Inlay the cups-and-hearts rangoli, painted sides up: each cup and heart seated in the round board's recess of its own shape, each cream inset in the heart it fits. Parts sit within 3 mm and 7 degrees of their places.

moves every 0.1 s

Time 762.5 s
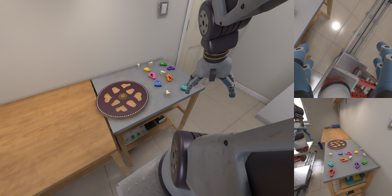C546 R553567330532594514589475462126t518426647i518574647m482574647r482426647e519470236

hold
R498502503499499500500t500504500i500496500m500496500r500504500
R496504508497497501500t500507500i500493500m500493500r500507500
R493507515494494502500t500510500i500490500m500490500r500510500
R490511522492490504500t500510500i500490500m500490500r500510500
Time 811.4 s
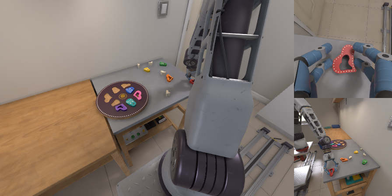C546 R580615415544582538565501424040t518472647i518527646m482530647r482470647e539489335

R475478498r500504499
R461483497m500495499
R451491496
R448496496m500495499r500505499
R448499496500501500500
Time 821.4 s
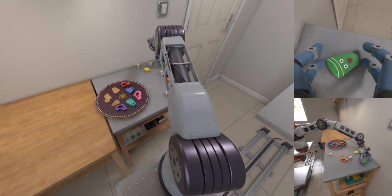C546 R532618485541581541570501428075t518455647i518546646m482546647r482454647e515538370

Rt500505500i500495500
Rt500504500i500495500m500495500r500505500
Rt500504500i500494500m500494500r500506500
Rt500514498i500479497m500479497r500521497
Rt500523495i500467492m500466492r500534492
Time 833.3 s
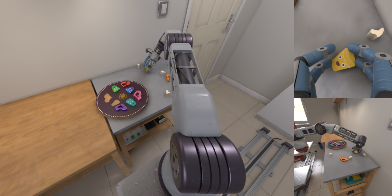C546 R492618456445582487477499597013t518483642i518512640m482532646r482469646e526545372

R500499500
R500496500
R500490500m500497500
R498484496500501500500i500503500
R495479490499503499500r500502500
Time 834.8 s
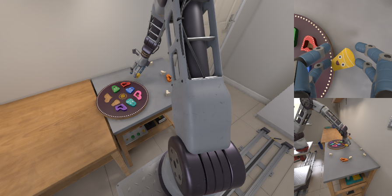C546 R471608420457589513552513585047t518469646i518532647m482532646r482467647e512493340

R476499451503525495500r500506499
R477499451504523497500r500507499
R477499451506522498500
R477499451507520499500m500494500
R479499455508517500500r500507499
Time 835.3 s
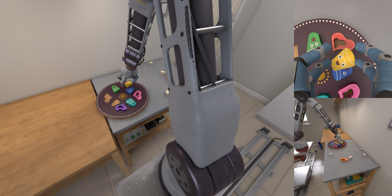C546 R459607394471589537583504556047t518469646i518532647m482533647r482468647e502479318

R483500461507513501500
R484500465507510502500m500493499r500507499
R483501463508509503500
R480502458508508504500m500492498
R480505459506504502500r500508499
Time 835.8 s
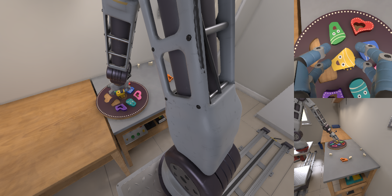C546 R449607374477581554593501538047t518469646i518532647m482533647r482468647e494475304

R483509466503499500500
R488512478500498499500
R494512489498498499500m500492499
R497509496498498499500
R499503499499499499500
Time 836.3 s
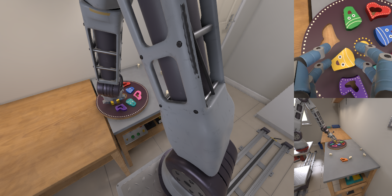C546 R443613363476580554592500540047t518469646i518532647m482532647r482468647e487477302

Rr500509498
Rm500491498
hold
R500501499501500500500
R500502499502500500500r500510498
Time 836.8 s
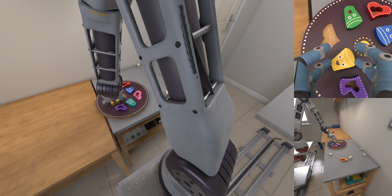C546 R443613363477580555592499540047t518469646i518532647m482532647r482468647e487477302

R500504499
R500504500
R500504500m500490498
R500504500
R500503500
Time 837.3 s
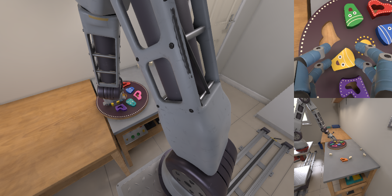C546 R443615363477580556592499540047t518469646i518532647m482532647r482468647e485478304

hold
Rr500511498
hold
Rt500499500r500510498
Rt500496500i500504500m500494498r500506499
Rt500493500i500506500m500497499r500503499
Rm500498499r500502499
Rt500497500m500499499r500501499
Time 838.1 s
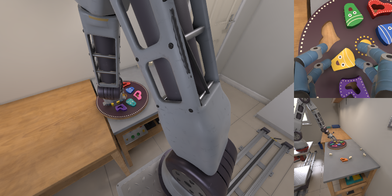C546 R443615363477580556592499540058t518463646i518537647m482533646r482467646e485479304

Rm500500499r500501499
Ri500501500r500500499
Rm500501500r500499500
Rm500501500r500498500
Rm500502501r500498501
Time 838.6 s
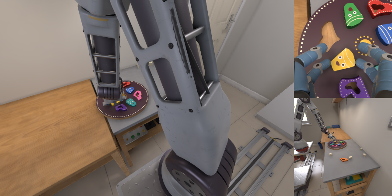C546 R443615363477580556592499540059t518462646i518537647m482534646r482466646e485479304

Rm500503501r500497501
Rm500500501r500500501
R500497500t500504500i500496500m500496500r500504500
R500491500t500505500i500495500m500495500r500505500
R505484503t500505500i500495500m500495500r500505500
R512478509t500505500i500495500
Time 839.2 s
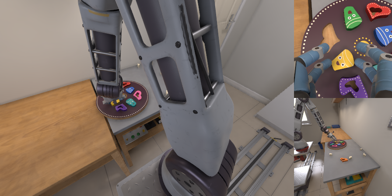C546 R444612363477580556592499540051t518467646i518533647m482532647r482468647e488476302

R523480517t500505499i500493499m500493499r500508499
R533486525t500514497i500480495m500480495r500520495
R540493530501500500500t500501500i500498500m500498500r500502500
R542497531501501501500t500497501i500504501m500506501r500494501
R542500531
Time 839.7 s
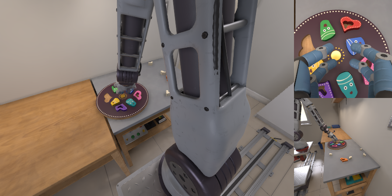C546 R462605376477579556592499540036t518473646i518525646m482524646r482476646e502473303

R541501531501501500500i500505501
R541500531
R541500531501500500500
R541500531
R541500531501500500500
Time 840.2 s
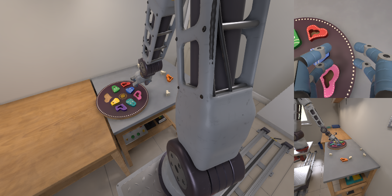C546 R484605393477579557592499539043t518471646i518529647m482530646r482471646e512475312

R542500531501501501500
R542500532
R542500531
R542500531501500500500
R542500531
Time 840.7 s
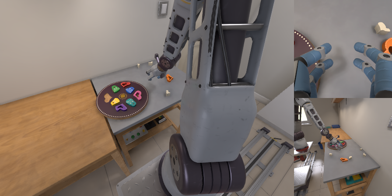C546 R508605410477578559593499538043t518471646i518529647m482530646r482471646e523478321

R542500532501501500500
R542500532
R542502532
R538504528
R531507523
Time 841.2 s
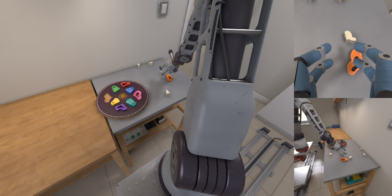C546 R530606427478577560593499537043t518471646i518529647m482530646r482471646e534485330

R521509516501501500500
R513510509
R506507504
hold
hold
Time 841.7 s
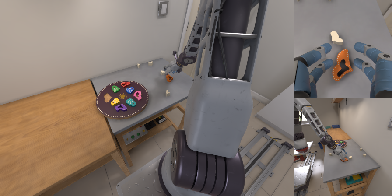C546 R537610431478577560593498536043t518471646i518529647m482530646r482471646e538489335

R500501500
R500506500
R500512500500501500500
R500516500500502500500
R500517500
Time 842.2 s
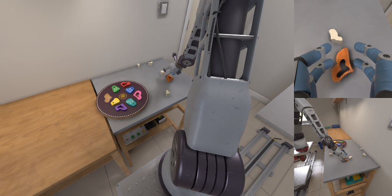C546 R537614431479577561594498535043t518471646i518529647m482530646r482471646e538491338

R500512500
R500508500
hold
hold
hold
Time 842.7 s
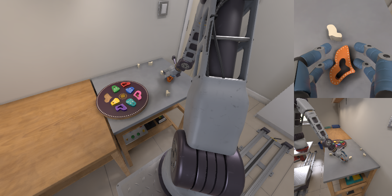C546 R537618431479577561594498534043t518471646i518529647m482530646r482471646e539494340

hold
Rt500501500i500498500m500499500r500501500
Rt500505500i500495500m500496500r500505500
hold
Rt500505500i500495500m500496500r500505500
Rt500504500i500496500m500496500r500504500
Rm500496500
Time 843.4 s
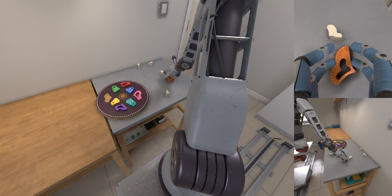C546 R537618431479577561594498534030t518477646i518523647m482525646r482476647e539493340

Rt500506498i500490497m500491497r500510497
Rt500513496i500481493m500481494r500520493
Rt500515494i500477491m500476491r500525490
Rt500495502i500507503m500499501r500500501
R500498500m500499501
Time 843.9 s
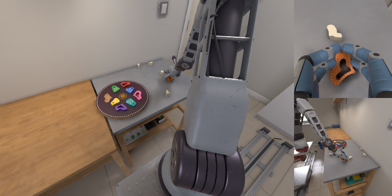C546 R537618431479577561594498534009t518485644i518510643m482524646r482477647e539493340

R500493500
R499486499m500497500
R492480496
R482477491500499500500m500497500r500502499
R468481484500498500500m500496500r500503499
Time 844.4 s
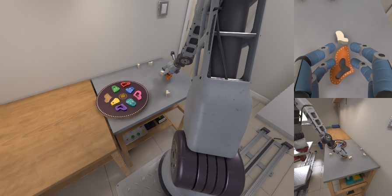C546 R531609429479576561594498535027t518478647i518521647m482523647r482476647e536488334

R457488478500497500500
R451494475499496500500m500496499r500504499
R451497474499496500500
R451500474499496500500m500496498
R451500474500496500500m500496498r500505499
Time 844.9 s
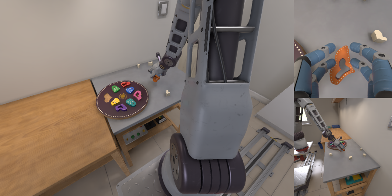C546 R505607415475577558591498541027t518478647i518521647m482523647r482476647e524481326

R450500475500496500500
R451500475499496500500m500495499
R451501475499496500500m500495499r500506499
R451500474499496500500
R450501474499495500500r500506498
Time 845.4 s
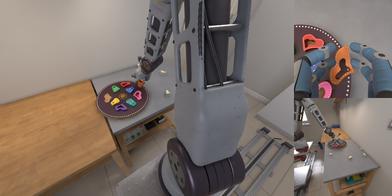C546 R478607402471578555588499548027t518478647i518521647m482523647r482477647e511478319

R451500474500495500500r500506498
R451500475500496500500m500494498
R451500474499496500500r500506498
R451501474499496500500
R451500475500496500500r500507498
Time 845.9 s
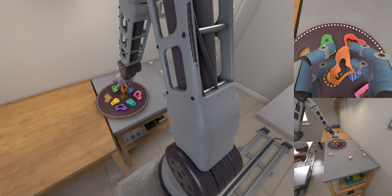C546 R451607388467579552584499555027t518478647i518521647m482523647r482477647e499478313

R451502475499496500500m500493498
R452503475499497500500
R459506479
R468509484500499501500r500508498
R480512490
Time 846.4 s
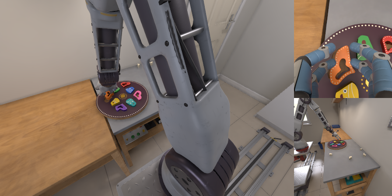C546 R430610377465579550581500558027t518478647i518521647m482523647r482477647e487480310

R490511495
R496507498m500492498
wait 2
Rr500509498
hold
R500500500501499500500m500491498
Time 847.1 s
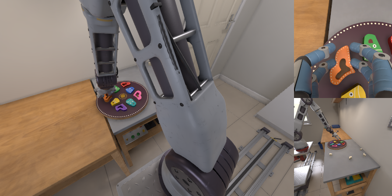C546 R428613376464579550581500558027t518478647i518521647m482523647r482477647e483482311

R500501500501499501500
R500503500501499501500
R500504500
R500505500
R500506500
